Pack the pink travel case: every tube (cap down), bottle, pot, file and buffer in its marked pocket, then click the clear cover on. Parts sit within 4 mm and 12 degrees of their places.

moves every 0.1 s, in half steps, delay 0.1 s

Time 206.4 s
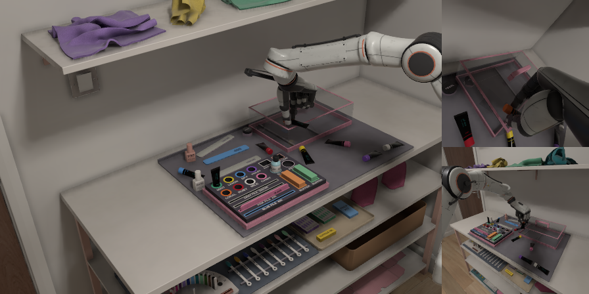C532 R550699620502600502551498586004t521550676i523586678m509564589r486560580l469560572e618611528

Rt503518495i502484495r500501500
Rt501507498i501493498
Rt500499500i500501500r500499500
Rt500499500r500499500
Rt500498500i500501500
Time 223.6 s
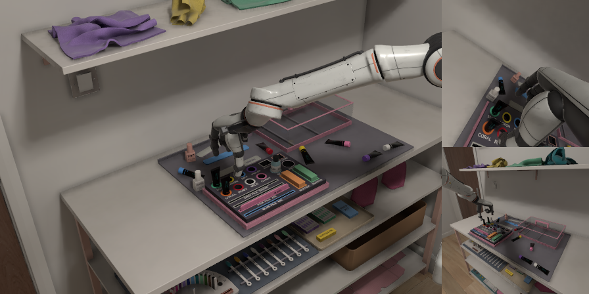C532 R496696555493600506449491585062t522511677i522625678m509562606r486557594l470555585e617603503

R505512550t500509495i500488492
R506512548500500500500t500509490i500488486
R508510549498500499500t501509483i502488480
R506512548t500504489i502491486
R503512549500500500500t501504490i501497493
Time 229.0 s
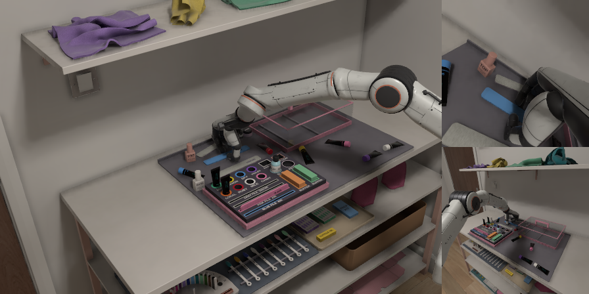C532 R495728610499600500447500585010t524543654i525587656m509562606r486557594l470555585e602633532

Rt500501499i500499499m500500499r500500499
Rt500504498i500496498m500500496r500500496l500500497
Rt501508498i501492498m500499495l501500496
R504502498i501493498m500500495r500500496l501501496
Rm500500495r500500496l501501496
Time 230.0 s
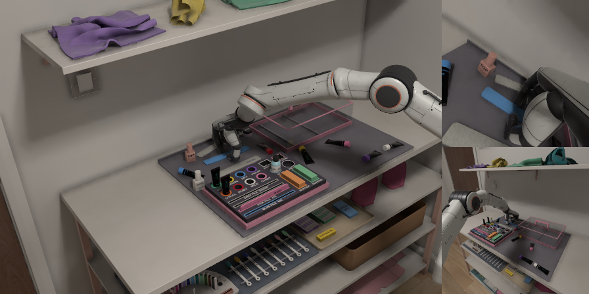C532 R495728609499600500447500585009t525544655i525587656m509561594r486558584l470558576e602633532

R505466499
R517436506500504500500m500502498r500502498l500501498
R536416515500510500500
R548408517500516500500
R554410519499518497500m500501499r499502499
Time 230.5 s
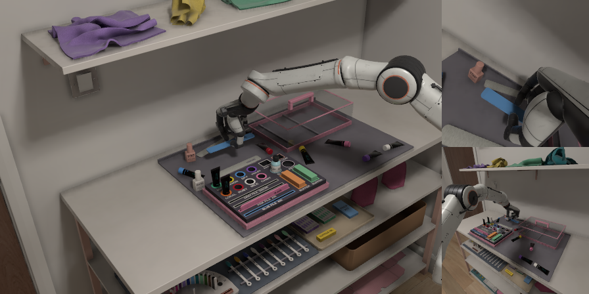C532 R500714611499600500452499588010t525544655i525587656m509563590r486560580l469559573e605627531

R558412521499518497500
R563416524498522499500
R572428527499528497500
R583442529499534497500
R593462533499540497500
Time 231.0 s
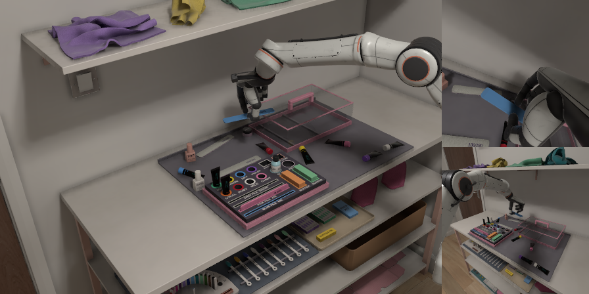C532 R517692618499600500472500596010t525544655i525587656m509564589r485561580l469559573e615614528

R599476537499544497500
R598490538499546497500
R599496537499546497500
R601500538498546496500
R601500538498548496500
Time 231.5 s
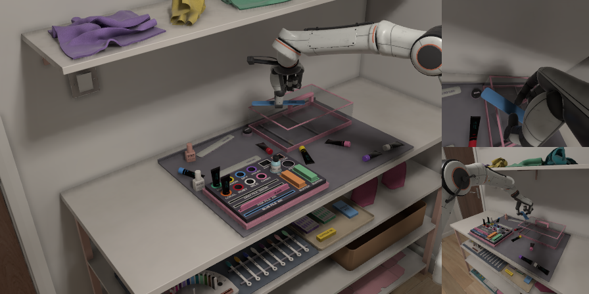C532 R543688627498600500513500599010t525544655i525587656m509564589r485561580l469559573e623608528

R601500538500548496500
R601500538500548496500
R602500536499548497500
R601502538499548497500
R601500538498548496500
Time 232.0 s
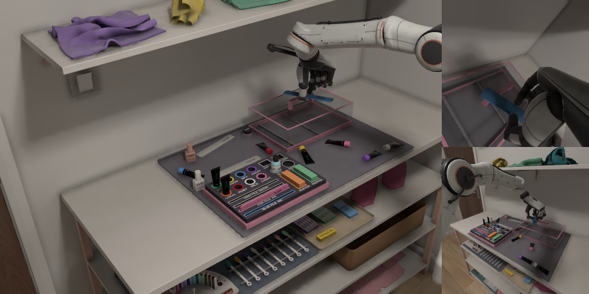C532 R570688638498600500555501584010t525544655i525587656m509564589r485561580l469559573e628607533

R599504537498546496500
R590518533499542497500
R575538527499536497500
R545556515499522497500
R517564503
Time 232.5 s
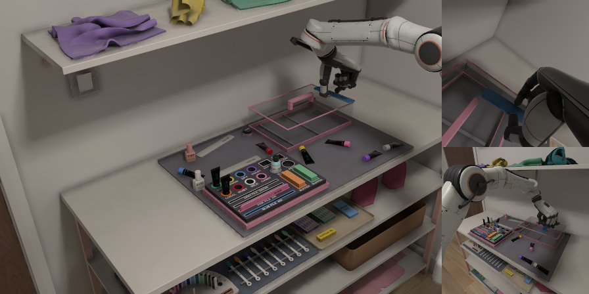C532 R593694646499600500582501557010t525544655i525587656m509564589r485561580l469559573e631611541

R504554498
R501538498501500498500
R501518498
hold
hold
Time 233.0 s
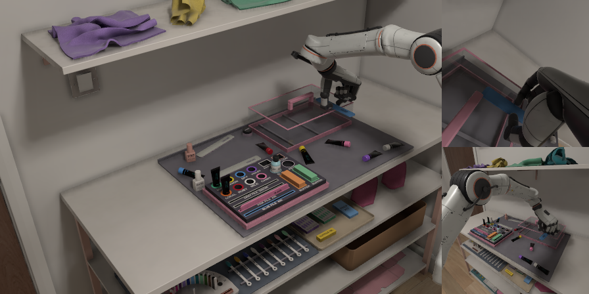C532 R594705647500600500583500556010t525544655i525587656m509564589r485561580l469559573e629614544

hold
Rt499506498i501495498
Rt500502499i501498499
Rt500499500i500501500
Rt500498500
Rt500497500i499503500
Rt500495500i499506500m500499504r500499502l500499502
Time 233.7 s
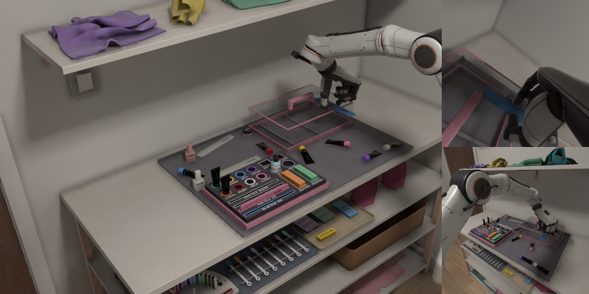C532 R594705647500600500583500556011t525543655i525587656m509564589r485561580l469559573e629614544

Rt499492500i499510500m500498509r500500505l500499504
Rt499494500m500497511r500499506l501498504
Rm500499510r500499504l501498507
Rm500500506r501496506l501498506
Rm500501504r501497505l500500504
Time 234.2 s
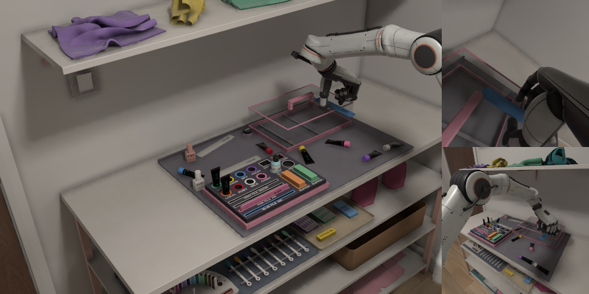C532 R594705647500600500583500556023t524535655i524598656m509561601r485560586l469557578e629614544

Rr500498505l501500502
R501494498l501500502
R501470498r500500503
R501442498l501499502
R501432498
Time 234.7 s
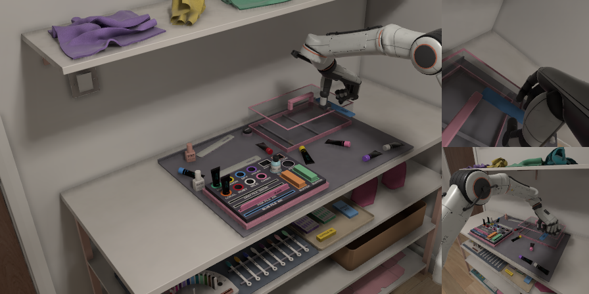C532 R594702647500600500583500556024t524535655i524598656m509562605r486557593l470556584e630614543

R501444498
R501468498
hold
R501498498
hold
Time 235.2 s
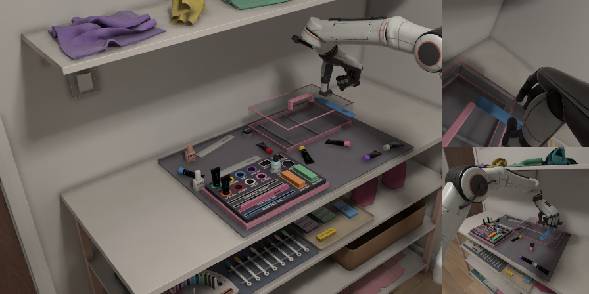C532 R594691647500600500583500556024t524535655i524598656m509562605r486557594l470555585e631612542

Ri500500501
Rt500497505i498506507
Rt500484517i497521519
Rt501467521i497538519
Rt501459514i500536511
Rt498468503i501526500
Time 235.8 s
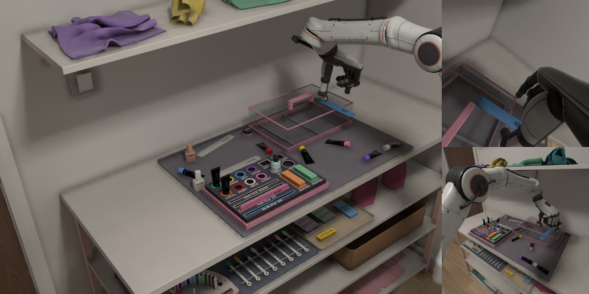C532 R594691647500600500583500556066t524509675i520631678m509562605r486557594l470555585e631612542

Rt497483498
hold
hold
hold
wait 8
R511500493497500505500t499510502i500496501
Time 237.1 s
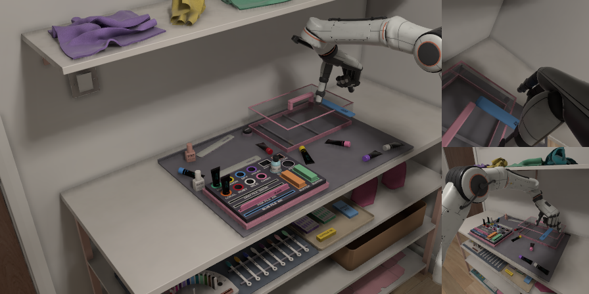C532 R594691647500600500583500556097t522485675i521645677m509562605r486557594l470555585e631612542

R522500490494500510500t499516502i500490501
R533498487491500515500t500516501i500490500
R538502483488500521500t500511500i500492499
R540504484484500523500t500510499i500492499
R540504484483502525500t500512500i500489500
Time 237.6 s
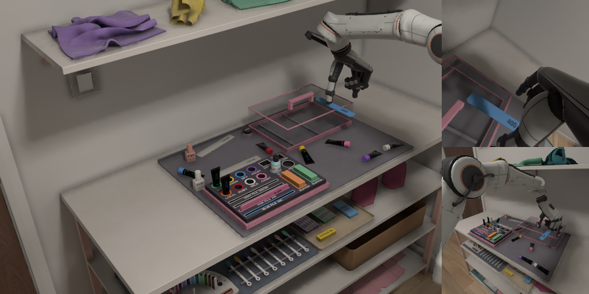C532 R600692643487599491582516556071t521504677i521631678m509562605r486557594l470555585e637607540

R538504488483502525500t500512500i500489500
R532504489484500523500t500511500i500488500
R528504492486500524500t500510500i500489500
R526504492484500526500t500509500i500488500
R526506492483500525500t500509500i500488500
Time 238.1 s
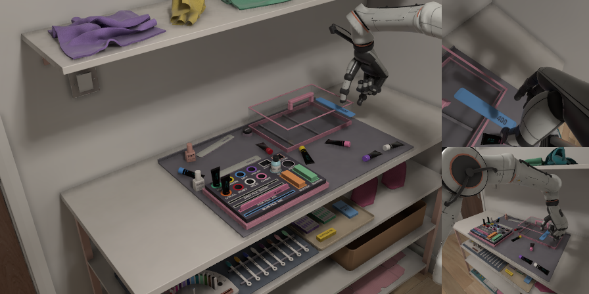C532 R607694640465591476575542551044t521521677i521612678m509562605r486557594l470555585e647603540

R522506495484500523500t500509500i500489500
R518508497484502523500t500508500i500494500
R517508499484502526500t500503500i500496500
R514508499484500526500t500499500
R512506500484500526500t500503499i500494499m500500499r500501499l500501499
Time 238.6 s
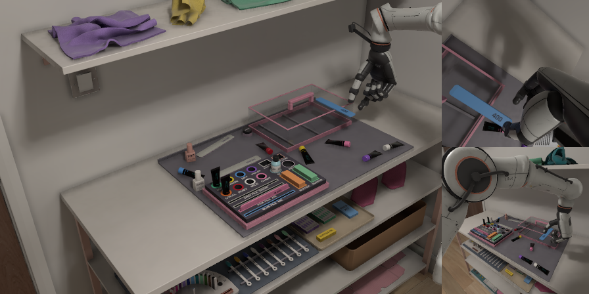C532 R611695638445575464563566541028t521532677i522600678m509562605r486557594l470555585e654605545

R509508501484500526500t500502500i499500500m500500501r500501500l500501500
R509510501486500524500
R508510502483500525500i500502500
R506510501483502525500
R506510501484502526500
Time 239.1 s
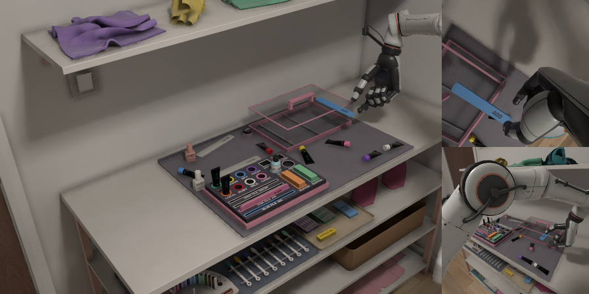C532 R612697639430554453546584530026t521533677i522599678m509562606r486557594l470556585e659611553

R504510500484500526500
R506510501486500524500
R504510500486500524500
R504508498488502521500
R503508499490502517500
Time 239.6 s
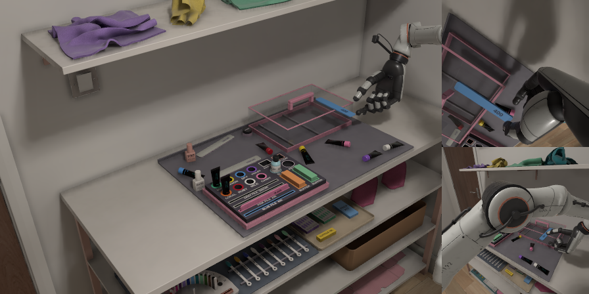C532 R613699639420530448525595517026t521533677i522599678m509562606r486557594l470556585e664621562

R503504499493500512500
R501502498495500509500
R501500498497500505500
hold
hold
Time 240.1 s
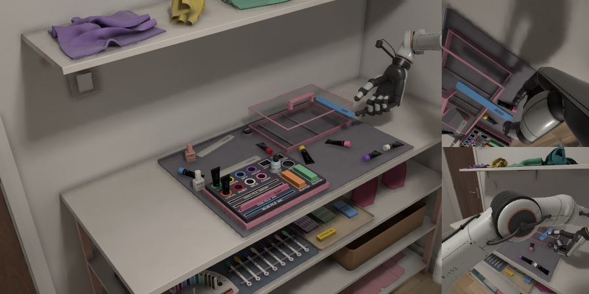C532 R613700639418521446517598511026t521533677i522599678m509562606r486557594l470556585e666626566

hold
hold
hold
R500498496
R499498495
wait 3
R479502499500502500500t500506500i500496500
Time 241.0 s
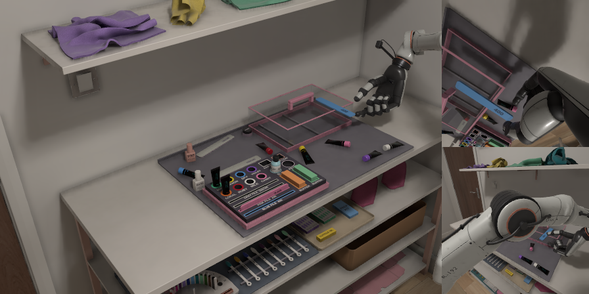C532 R613700639418520446517598511026t521533677i522599678m509562606r486557594l470556585e666626566

R461508500500504500500
R455508494t500505500i500496500
R463506487t500504500i499496500
R478500489t500504500i500496500
Rt500504500i500495500
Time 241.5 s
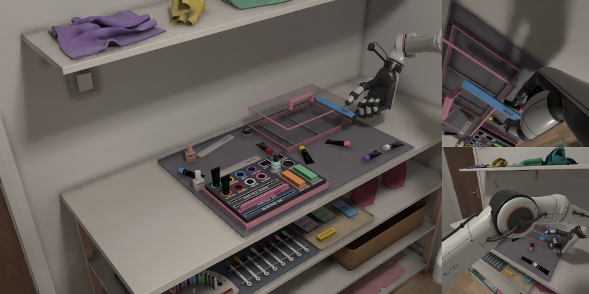C532 R604702638417520448517598511017t522540677i522595678m509562606r486557594l470556585e663625565

Rt500504500i500495500
Rt500504500i500495500
Rt499504500i500495500
Rt499504500i500495500
Rt500505500i501495500
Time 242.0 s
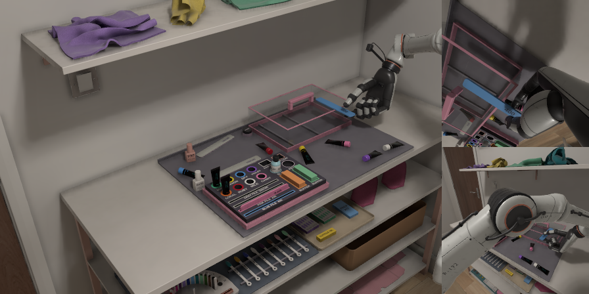C532 R604702638417520448517598511007t522546677i522587678m509562606r486557594l470556585e663625565

Rt500505500i500495500
Rt500505500i500495500
Rt500505500i501495500
Rt500505500i501494500
Rt500505500i501494500
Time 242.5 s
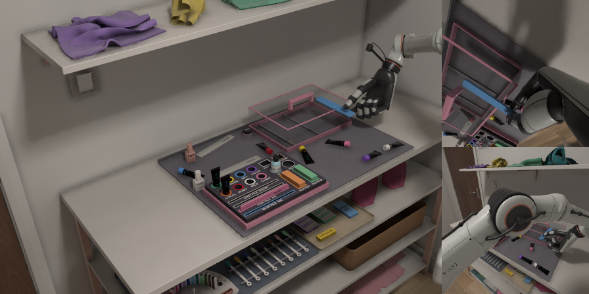C532 R604702638417520448517598511000t521553677i523580678m509562606r486557594l470556585e663625565

Rt500501500i500498500
Rt501506497i501494497m500500498r499500499l500500499
R499496497t501512495i502488495m500499495r499500496l500500496
R499482497t501516494i502485494l501500496
R500464493501498498500m500500495r500500496l501501496
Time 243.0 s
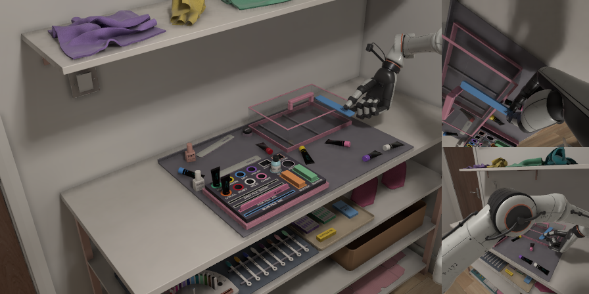C532 R604702638417520448517598511000t522556676i523577678m509562604r486557592l470556583e662625565

R498448468507486488500t502514496m500500495r500500496l501501496
R491442441513474478500r500501496
R475448415523462470500m500500496r500501496l500501497
R458464395529450464500m500500496r500501496l500501497
R439482388532448463500
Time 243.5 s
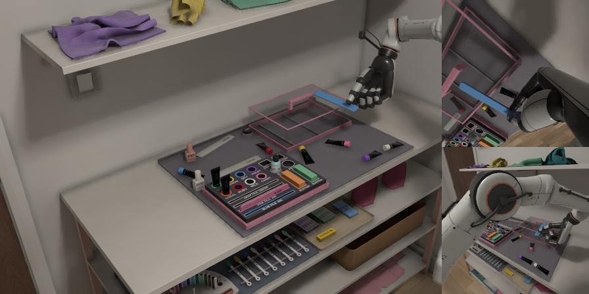C532 R602691626431537438528593524000t521557676i523576678m509561596r486558586l470558577e658613555

R427494388534450467500m500500496r500501496l500501497
R419498386535448472500
R421498387538450476500m500501497r500501497l500501498
R421500387541450478500m500502498r499502498
R424500386543452484500
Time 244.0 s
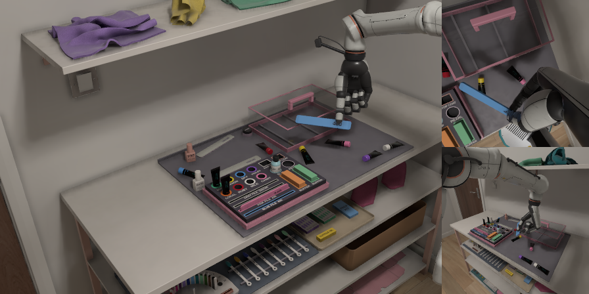C532 R585691596478572435530569566000t521557676i523576678m509562591r486559581l469559573e646596528

R423500384544452489500
R426500383544452494500
R427502381543452495500
R430506383542452500500
R427512388542452504500
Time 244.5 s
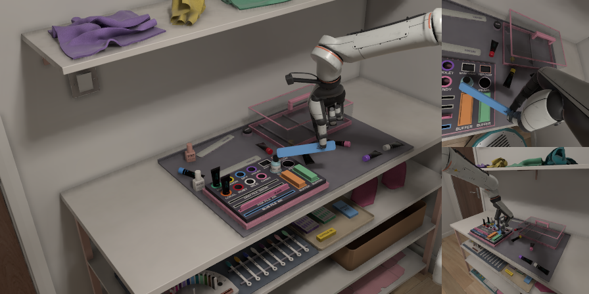C532 R566693567511594469498532595000t521557676i523576678m509564590r485560580l469560573e648588504

R424516393537456508500
R419524402533460511500
R422528413529462510500
R435526433522470511500
R456520457514480508500
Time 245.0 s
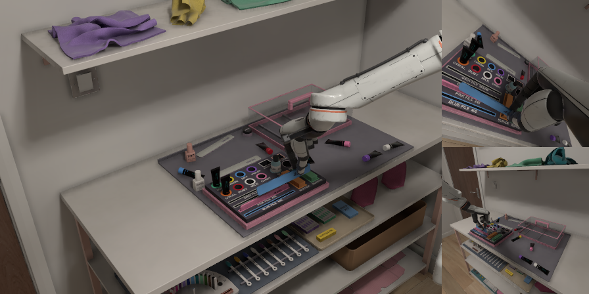C532 R544698541510599510457496590000t521557676i523576678m509564590r485560580l469560573e647588494

R477510479506490506500
R495504497
hold
hold
hold
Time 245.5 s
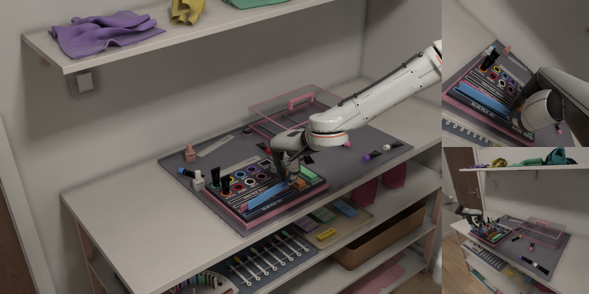C532 R537701536505598517449488585000t521557676i523576678m509564590r485560580l469560573e644588493

hold
R504498505
R506498506
R504500505
hold
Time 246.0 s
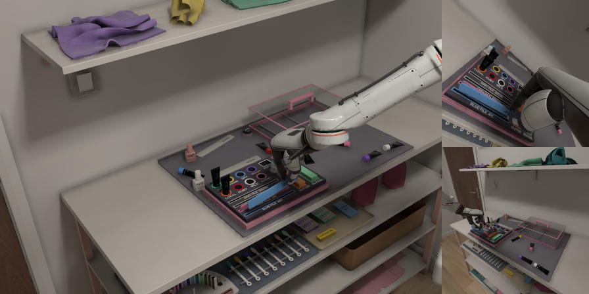C532 R538701536505598517449488585000t521557676i523576678m509564590r485560580l469560573e645588493

hold
hold
R504510498502498504500
R503522495504498505500
R500524500505498503500
R497516505
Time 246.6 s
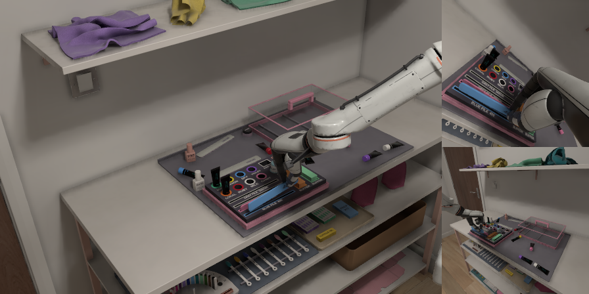C532 R538703536503598518449486585000t521557676i523576678m509564590r485560580l469560573e644588493

R499510506
R499508506
R500506504
R497504505
R496504507
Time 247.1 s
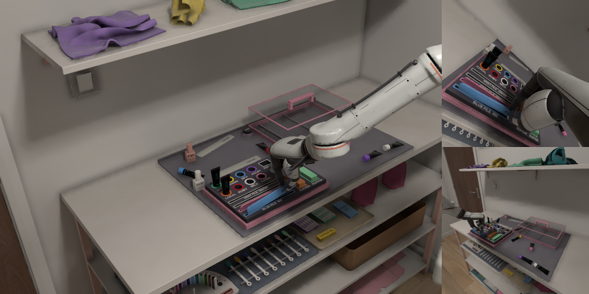C532 R537707537503598520448485584000t521557676i523576678m509564590r485560580l469560573e641589493

R495504509
R499504502499500502500
R503506495498500503500
R506508494497500505500
R507508497496500507500
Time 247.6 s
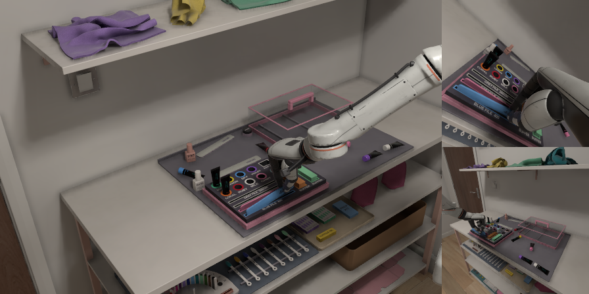C532 R536709538502598519448485584000t521557676i523576678m509564590r485560580l469560573e640590493

R505508499496500507500
R504508500496500507500
R504504500497500505500
hold
hold
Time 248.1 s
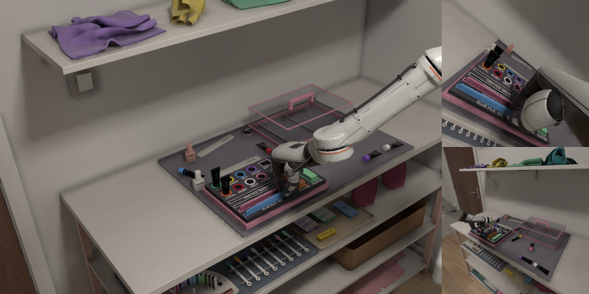C532 R536711537497599515449485585000t521557676i523577678m509564590r485560580l469560573e641589494

hold
hold
R502498501
R500498500
hold
hold
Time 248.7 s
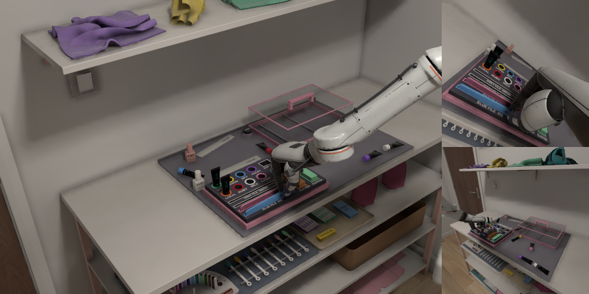C532 R536711537496599515449485585000t521557676i523576678m509564590r485560580l469560573e641589494

hold
Rt501507498i501493498
Rt501500500i500499500
Rt500499500i500501500
Rt500498500i500501500
Rt500498500i500502500
R502498501t500498500i499503500
Rt500495500i499505500m500498504r500500504l501498503
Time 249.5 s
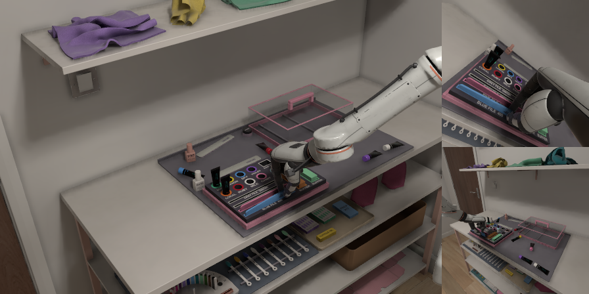C532 R536711537496599515449485585000t521554677i523578678m509564590r485560580l469560573e641589494

Rm500497506r500498505l500498504
Rm500496507r501496506l501497507
Rm499500509r500498508l501499505
Rl500500504
Rm500502505r500501505l500500502
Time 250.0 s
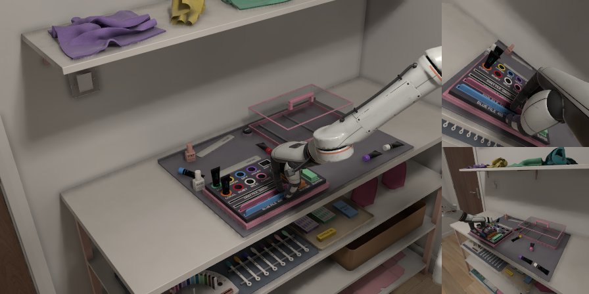C532 R536711537496599515449485585001t521549677i522583679m509560598r486557587l469556579e641589494

Rm500500503r500500503l500500502
Rm500500503r500500503l501500502
Rl501500502
hold
R502484501l501499501
R502462501
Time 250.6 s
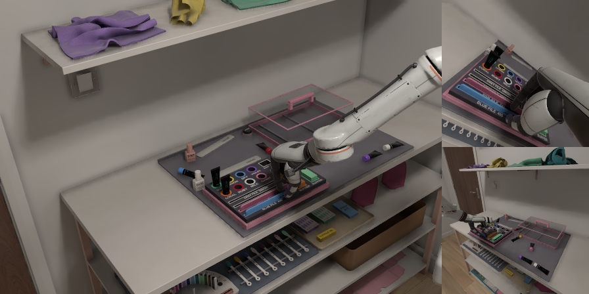C532 R536711537496599515449485585002t521549677i522583679m509562605r486557594l469556583e641589494

R503446499
R503448499l500500501
R502462501
R502484501
R502496501
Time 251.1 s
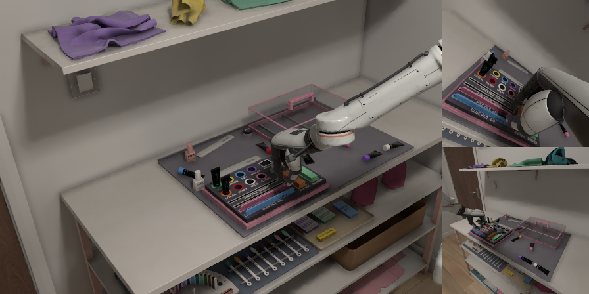C532 R536700537496599515449485585002t521549677i522583679m509562605r486557594l470556585e647587493

hold
hold
R486502527498506499500t501505500i501494500
R470506554496512500500
R457510579492518498500t500505500i501493500
